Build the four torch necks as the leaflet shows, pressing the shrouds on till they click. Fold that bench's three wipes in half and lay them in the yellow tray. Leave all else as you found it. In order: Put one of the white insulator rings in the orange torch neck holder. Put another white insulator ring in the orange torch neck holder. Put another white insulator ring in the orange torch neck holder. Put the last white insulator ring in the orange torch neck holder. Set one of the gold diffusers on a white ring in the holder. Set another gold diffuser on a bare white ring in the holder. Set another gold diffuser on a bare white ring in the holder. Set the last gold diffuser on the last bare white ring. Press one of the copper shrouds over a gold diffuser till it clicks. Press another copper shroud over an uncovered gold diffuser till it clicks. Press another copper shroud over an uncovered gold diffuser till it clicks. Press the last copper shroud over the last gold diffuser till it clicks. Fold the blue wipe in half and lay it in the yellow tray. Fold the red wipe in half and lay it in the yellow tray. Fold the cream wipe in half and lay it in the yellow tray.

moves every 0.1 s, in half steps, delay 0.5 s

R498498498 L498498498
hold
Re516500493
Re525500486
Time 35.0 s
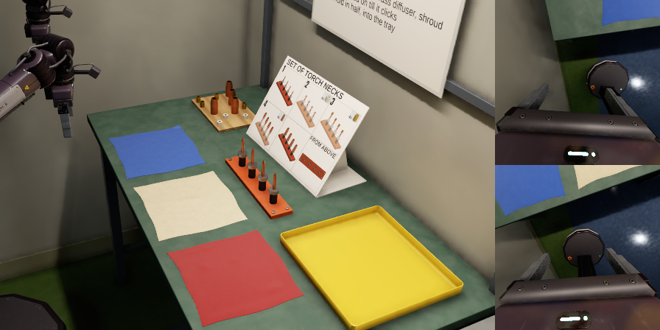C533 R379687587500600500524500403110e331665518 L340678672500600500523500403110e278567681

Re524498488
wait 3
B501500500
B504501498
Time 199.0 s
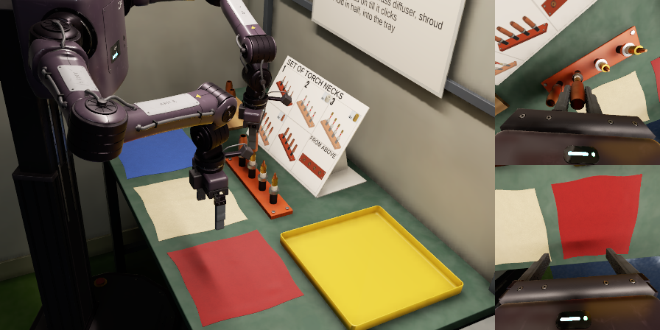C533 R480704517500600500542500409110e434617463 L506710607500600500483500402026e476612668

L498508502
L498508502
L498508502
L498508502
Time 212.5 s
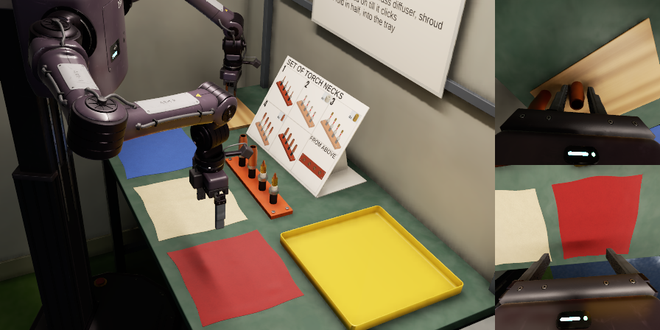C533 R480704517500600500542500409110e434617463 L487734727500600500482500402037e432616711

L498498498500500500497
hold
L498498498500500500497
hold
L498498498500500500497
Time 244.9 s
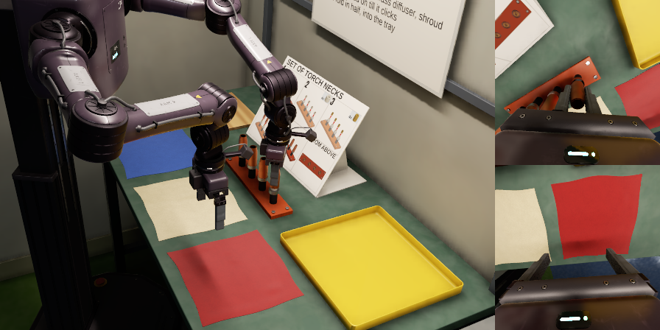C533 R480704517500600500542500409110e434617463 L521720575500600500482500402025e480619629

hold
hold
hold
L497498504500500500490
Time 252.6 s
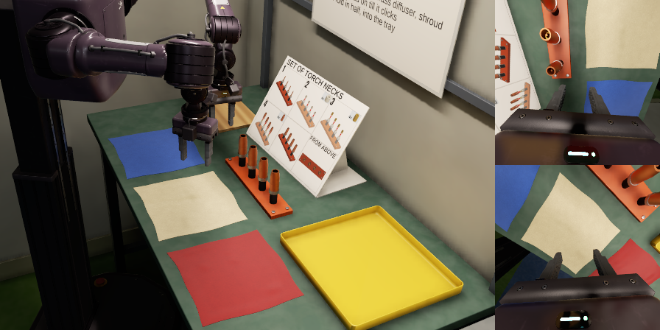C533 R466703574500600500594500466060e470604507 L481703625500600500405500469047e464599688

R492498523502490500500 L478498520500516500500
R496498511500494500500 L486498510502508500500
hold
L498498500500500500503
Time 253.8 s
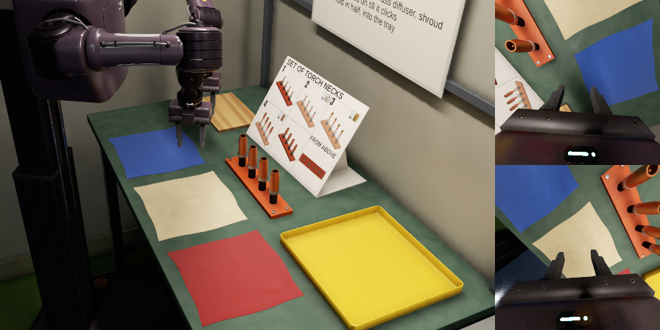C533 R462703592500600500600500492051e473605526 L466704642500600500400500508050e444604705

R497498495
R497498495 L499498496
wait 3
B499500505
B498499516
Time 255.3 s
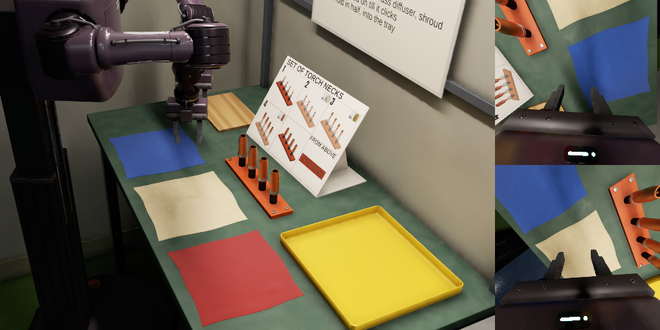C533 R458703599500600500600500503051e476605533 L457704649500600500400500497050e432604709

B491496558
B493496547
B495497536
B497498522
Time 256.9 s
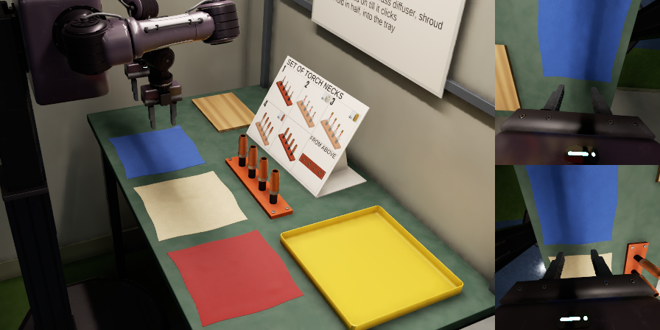C533 R438705622500600500591500542051e481606570 L417705668500600500409500458050e368604712

R497576495 L497574495e518546491
R499552496 L499550496
R498530498 L500528498
R500512498 L498512498
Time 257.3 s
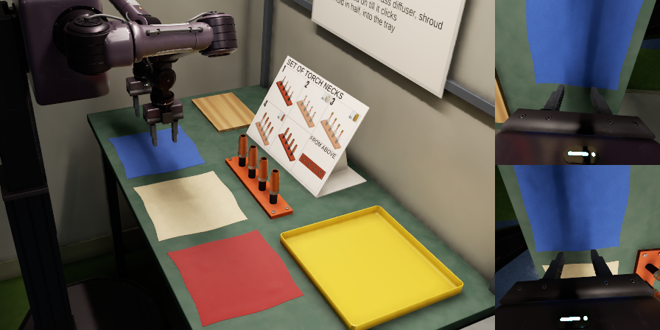C533 R438722622500600499591500542051e480615572 L418722667500600500409500458050e372612712

hold
R498498498
hold
hold
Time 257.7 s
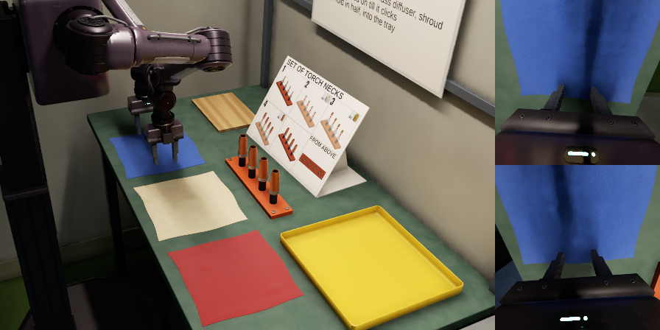C533 R438738622500600499591500542051e476626575 L418737667500600500409500458050e376622710

hold
hold
R498498498
hold
R498498498
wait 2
R498500498 L498500498
R498502498 L498504498
R498504498 L499504496
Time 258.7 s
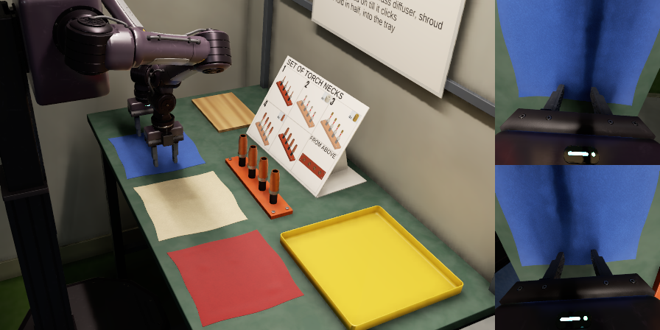C533 R438738622500600500591500542051e476626575 L418738667500600500409500458050e376622710

R500504498 L501504496
R500504498 L500504498
R499504496 L498504498
R498504498 L498504498
R500502498 L498504498
L498504498
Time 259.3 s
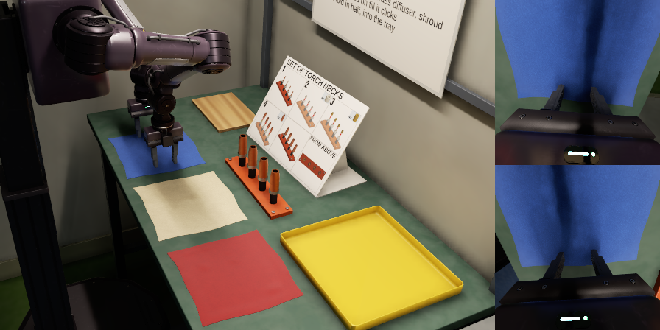C533 R438738622500600500591500542051e476626575 L418739667500600500409500458050e377623710

R501500496 L500504498
R500502498 L500504498500500500497
L500504498500500500496
R498500498 L500504498500500500509
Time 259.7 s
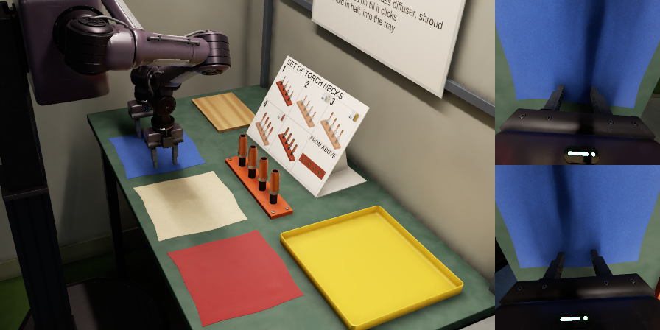C533 R438740622500600500591500542051e476627575 L418740667500600500409500458050e377623710

hold
hold
hold
hold
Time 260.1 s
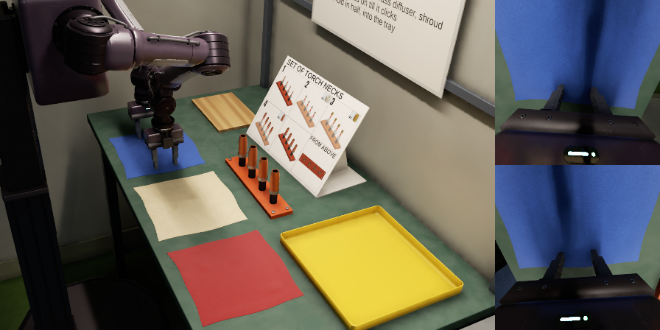C533 R438740622500600500591500542051e476627575 L418741667500600500409500458050e378624710

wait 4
R500500498
R500504498
R500508498
R498506498
R498508498502500500497 L500504498500500500490
R498506498502500500496 L500504498500500500509
R498504498500500500508 L500504498500500500490
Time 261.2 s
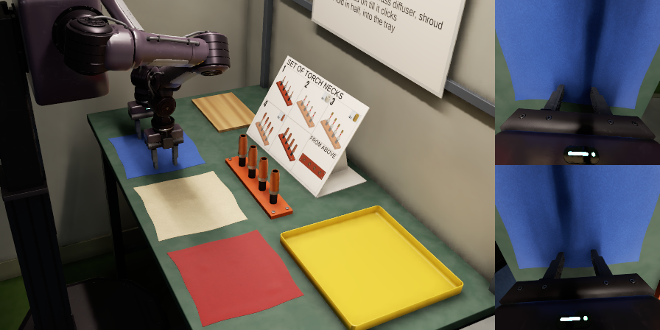C533 R438740622500600500591500542051e476627575 L418741667500600500409500458050e378624710

L500504498500500500490
L498504498500500500505
hold
L496504497500500500505
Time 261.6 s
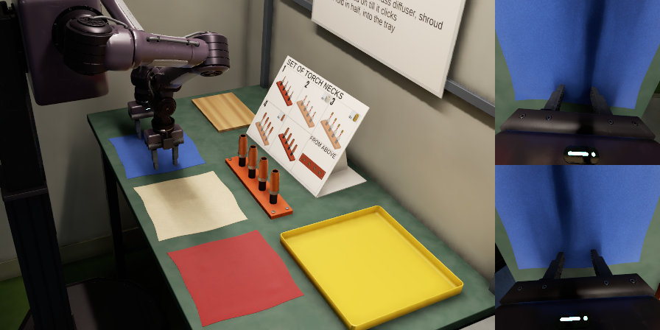C533 R438740622500600500591500542051e476628575 L418741667500600500409500458050e378624710

hold
L496504497500500500497
hold
hold
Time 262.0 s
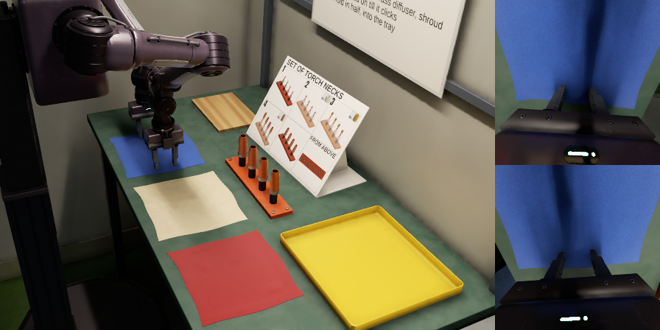C533 R438740622500600500591500542049e476628575 L418741667500600500409500458041e378624710

hold
hold
R498504498500500500492 L498504500500500500492
hold
hold
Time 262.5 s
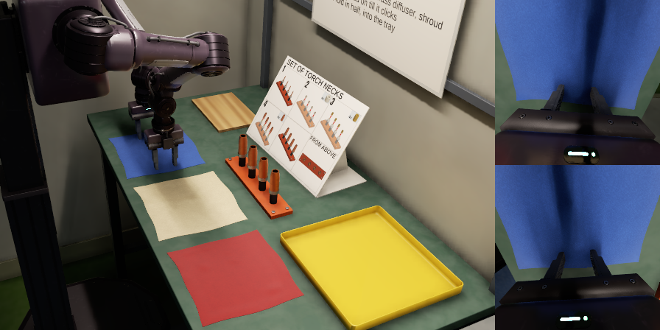C533 R438740622500600500591500542049e476628575 L418741667500600500409500458049e378624710

R498504498502500500490
L498504500500500500492
hold
hold
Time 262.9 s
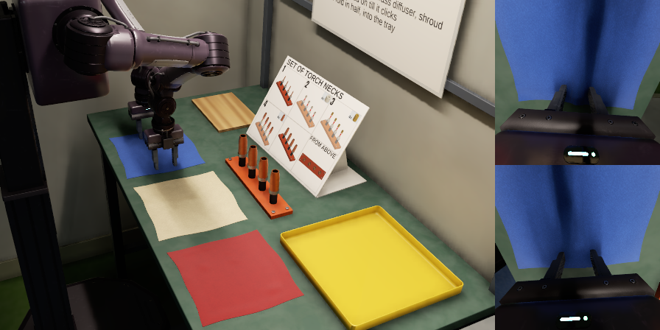C533 R438740622500600500591500542049e476628575 L418741667500600500409500458041e378624710

hold
R500504498500500500493 L498504498500500500492
hold
hold
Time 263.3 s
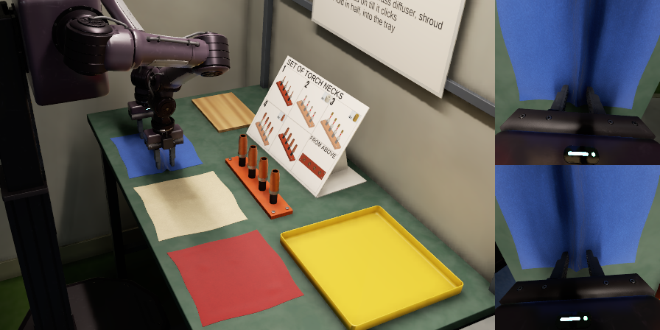C533 R438740622500600500591500542034e476628575 L418741667500600500409500458035e378624710

hold
R500504498500500500492 L498506500500500500492
hold
L498504498
hold
R499504496500500500492 L498504500500500500492
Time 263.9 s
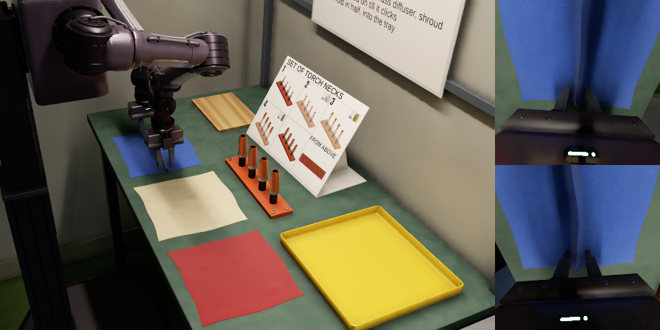C533 R438740622500600500591500542028e476628575 L418741667500600500409500458028e378624710

hold
hold
hold
R499502496500500500494 L498504498500500500494
hold
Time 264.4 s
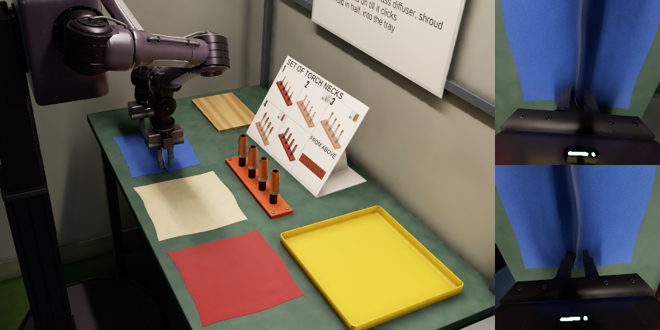C533 R438740622500600500591500542015e476628575 L418741667500600500409500458015e378624710

R500504498500500500503
hold
R500504498500500500495
L498506498
hold
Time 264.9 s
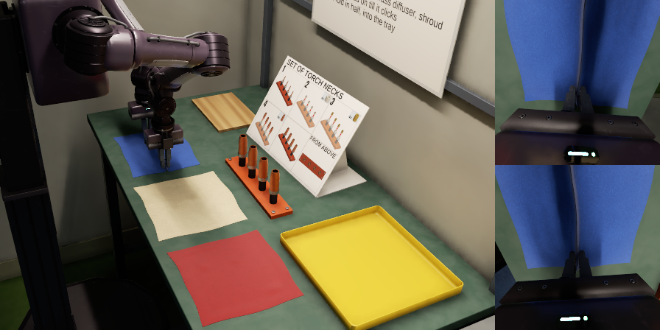C533 R438740622500600500591500542006e476628575 L418740667500600500409500458007e378624710

hold
L498504498
hold
L498504498500500500495
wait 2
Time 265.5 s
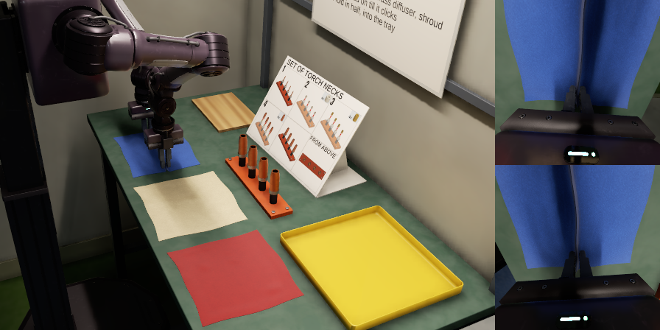C533 R438740622500600500591500543008e476628575 L418741667500600500409500458007e378624710

R500502498
hold
R500504498
hold
L498506498
hold
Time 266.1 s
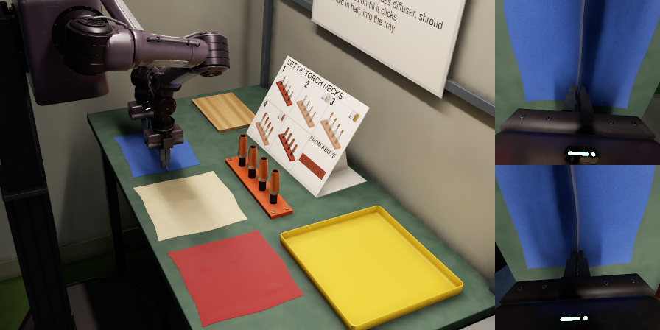C533 R438740622500600500591500543003e476628575 L418741667500600500409500458002e378624710

hold
R500496498 L498498498
R500488498 L498490498
R499472496 L498472498
R499456496 L496456497
R498446498 L496446497
R498440498 L498440498
R499438496e509462496 L500438498
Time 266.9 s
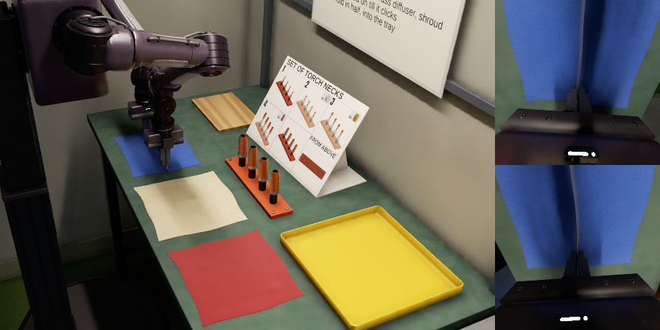C533 R438740622500600500591500543003e476628575 L418740667500600500409500458002e378624710

R498438498e509458496 L498438498
R498438498 L498438498
R501438496 L498438498
R500438498 L500438498e492474501
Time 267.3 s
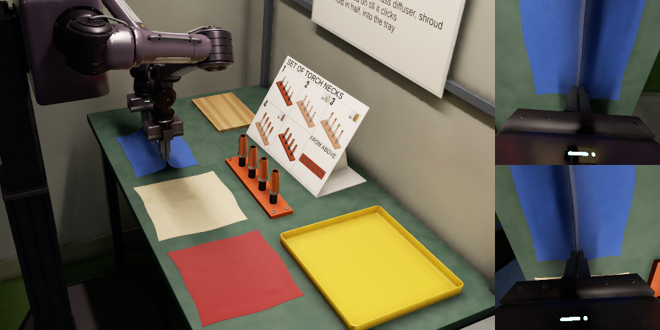C533 R438732622500600500591500542003e478623573 L417732667501600500409501458002e374620711

R498440498 L500440498
R498446498 L498446498
R498454498e501460496 L498454498
R498466498e498458500 L500466498
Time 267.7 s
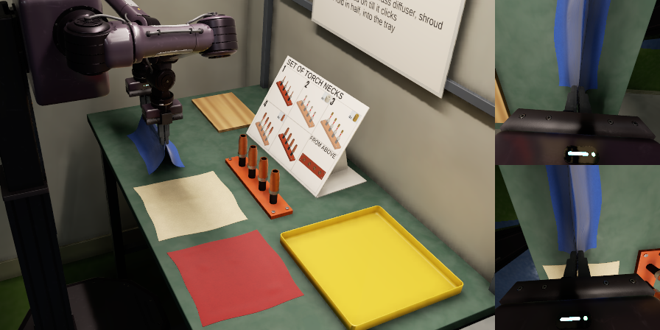C533 R438718622500600500591500543003e480614572 L417718667501600500409501458002e369615712

R498480498500500500500e498470500 L498480498
R498492498e498484502 L498490498
R499498496
hold
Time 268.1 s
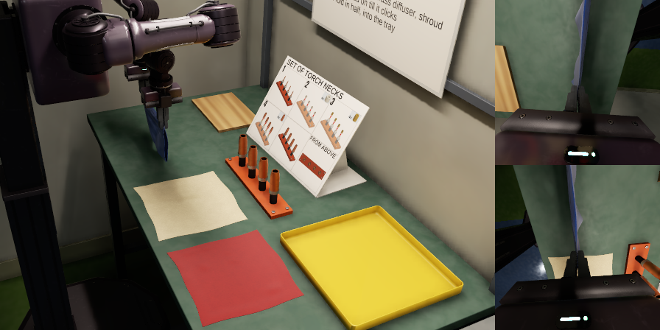C533 R438704622500600500590500543003e481607570 L417705667501600500409501458002e365610712

hold
hold
hold
hold
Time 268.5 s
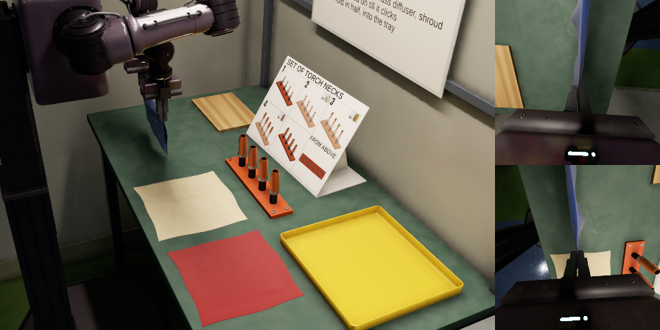C533 R438699622500600500591500542003e480600570 L417700667500600500409500458002e364609712

hold
hold
hold
hold
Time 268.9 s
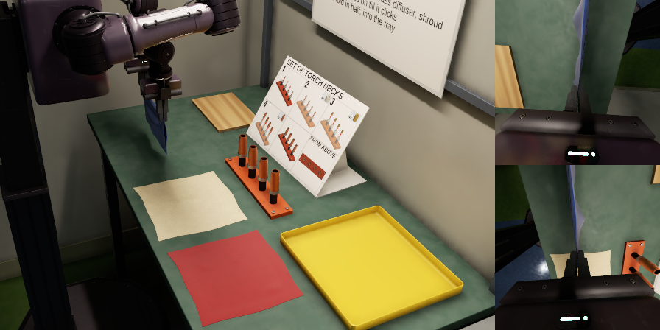C533 R438699622500600500591500542003e480600570 L418700667500600500409500458002e364609712

B501496500
B502488500
B503478500
B504469500
B506461500
B507454500
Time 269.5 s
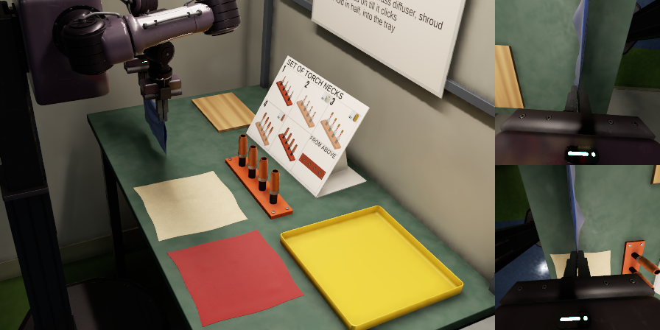C533 R438699622500600500591500542003e480600570 L417700667500600500409500458002e364609712

B507448500
B508443500
B509438500
B510435500
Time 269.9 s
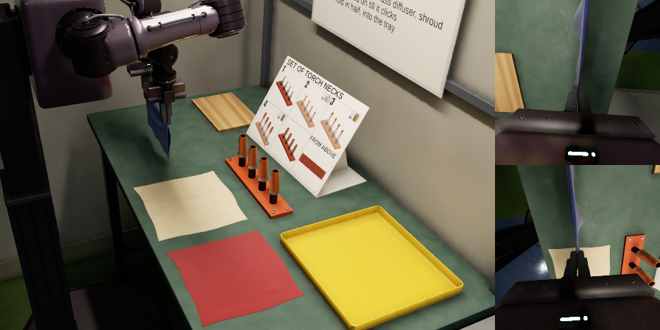C533 R443699615500600500591500542003e486600562 L422700660501600500409500458002e370609704

B510434500
B510434500
B509434500
B509437500
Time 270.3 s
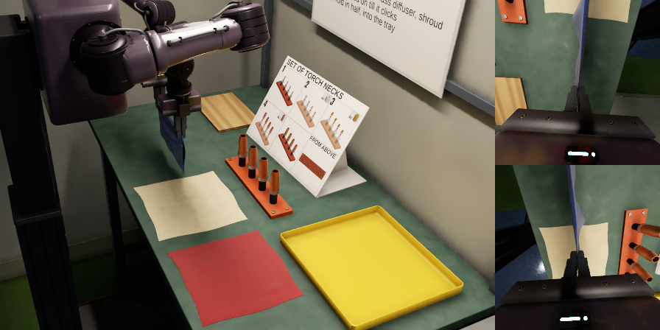C533 R456699595500600500591500542003e498600543 L435700641500600500409500458002e382609685

B509441499
B508445499
B507451500
B506458500
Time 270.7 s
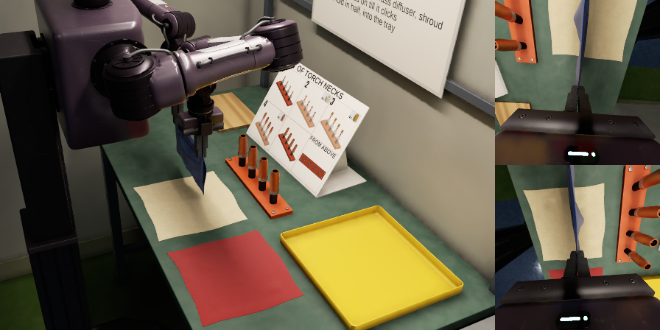C533 R472700570500600500591500542003e515600518 L452700615500600500409500458002e399609660

B505466500
B504474500
B503483500
B501492500
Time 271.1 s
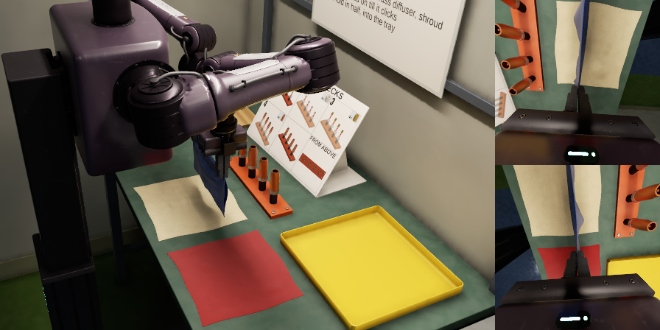C533 R489699545500600500591500542003e533600491 L468700590500600500409500458002e416609633

hold
hold
hold
hold
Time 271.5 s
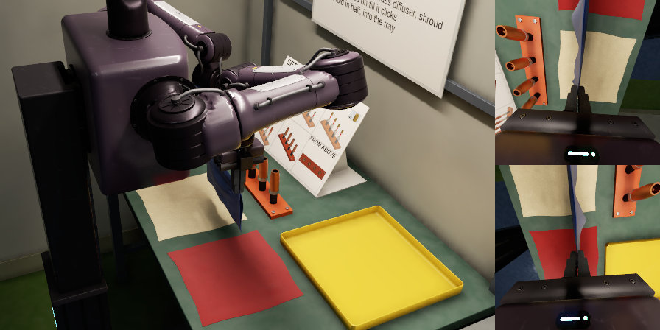C533 R497699532500600500591500542003e539600481 L476700578500600500409500458002e423609623

hold
hold
hold
hold
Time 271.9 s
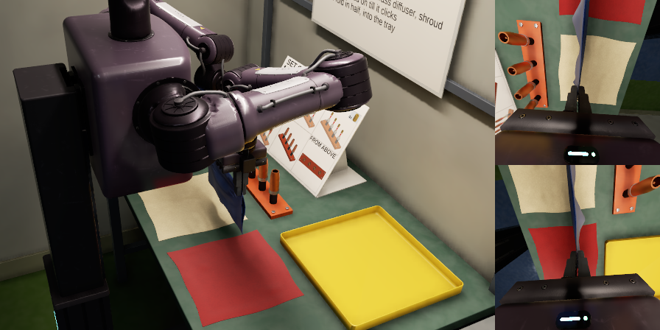C533 R497699532500600500591500542003e540600480 L477700578500600500409500458002e423609622

hold
hold
hold
L501498496
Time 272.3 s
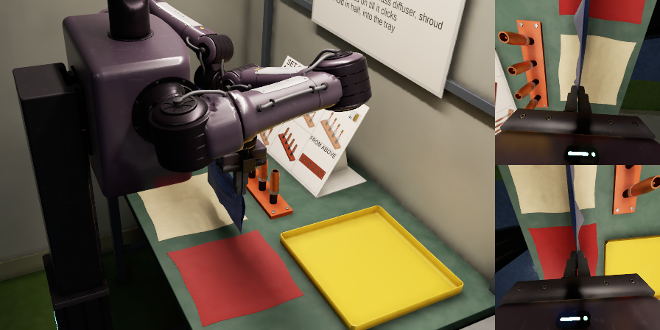C533 R497699532500600500591500542003e540600480 L477700578500600500409500458002e424609622

hold
R501498494 L501498494
R504498487 L504498487
R512498476 L511498475
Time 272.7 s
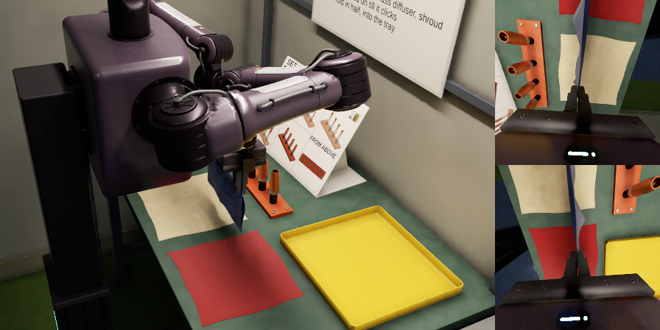C533 R497699532500600500591500542003e540600480 L477700578500600500409500458002e424609622

R524500460500500498500 L522498459
R532500445 L530498445500500498500e579492492
R538498436502500498500 L536498435e597480483
R541498432 L539496432502500498500e602486476
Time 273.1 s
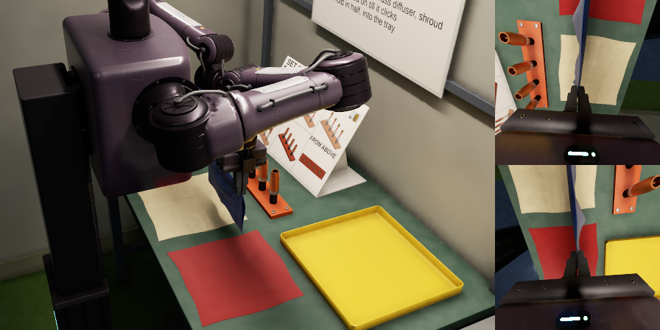C533 R497699532500600500591500542003e540600479 L477700577500600500409500458002e426609622

R541498432500500498500 L539496432e597488471
R541498432 L537498431500498498500e592482462
R539498432499500496500 L537498431501498496500e590480453
R539498432501498496500 L539498432e582492450
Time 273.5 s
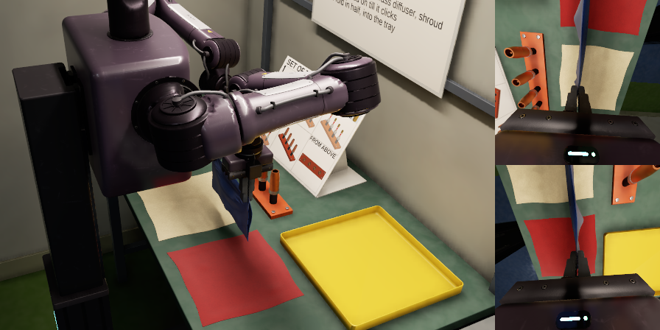C533 R502699524501600500591499542003e543599472 L482700570501600500409501458002e437608622

R540498434 L540496434500500498500e575494446
R546498437500500498500 L542498436500500498500e567482445
R550498446501500496500 L546498445501500496500e557482445
R553500455501500494500 L555498455503500494500e547492452
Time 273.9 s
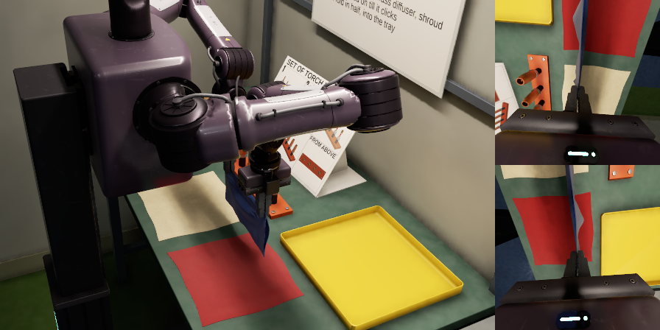C533 R512699509502600501591498542003e547597454 L491699554502600501410502457002e459604614

R561500464503500492500 L561498466503500492500e541500453
R567500476504500491500 L565500475504500491500e531498461
R572500485504500489500e486522453 L572502485504500487500
R575500489504500487500 L575500491504500487500
